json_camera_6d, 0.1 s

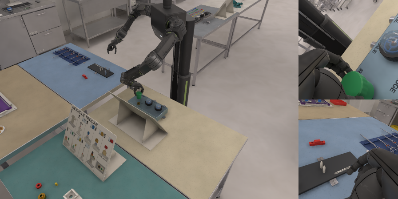R -344 -428 1969, -2 98 21, -100 -4 8, 32, tips 13 8 104, 13 70 105, 5 37 62, -8 34 55, -18 33 50. L -84 -50 1697, 2 76 65, -84 36 -41, 39, tips 15 -13 105, 19 -65 105, 4 -64 105, -8 -36 47, -18 -35 43. Base. Camera 1154, -2 -76 -64
{"right": {"position": [-0.344, -0.428, 1.969], "rotation": [-0.088, 0.211, -0.973, -0.996, -0.042, 0.081], "gripper": 0.032, "thumb": [0.013, 0.008, 0.104], "index": [0.013, 0.070, 0.105], "middle": [0.005, 0.037, 0.062], "ring": [-0.008, 0.034, 0.055], "little": [-0.018, 0.033, 0.050]}, "left": {"position": [-0.084, -0.050, 1.697], "rotation": [0.546, 0.537, -0.643, -0.838, 0.363, -0.407], "gripper": 0.039, "thumb": [0.015, -0.013, 0.105], "index": [0.019, -0.065, 0.105], "middle": [0.004, -0.064, 0.105], "ring": [-0.008, -0.036, 0.047], "little": [-0.018, -0.035, 0.043]}, "base": [0.000, 0.000, 0.000]}

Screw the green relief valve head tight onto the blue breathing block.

{"right": {"position": [-0.343, -0.428, 1.969], "rotation": [-0.088, 0.211, -0.973, -0.996, -0.043, 0.080], "gripper": 0.032, "thumb": [0.013, 0.008, 0.104], "index": [0.013, 0.071, 0.105], "middle": [0.005, 0.037, 0.062], "ring": [-0.008, 0.034, 0.055], "little": [-0.018, 0.033, 0.049]}, "left": {"position": [-0.083, -0.050, 1.697], "rotation": [0.535, 0.535, -0.653, -0.844, 0.358, -0.399], "gripper": 0.024, "thumb": [0.014, -0.036, 0.100], "index": [0.019, -0.056, 0.104], "middle": [0.005, -0.056, 0.103], "ring": [-0.008, -0.036, 0.047], "little": [-0.018, -0.035, 0.043]}, "base": [0.000, 0.000, 0.000]}
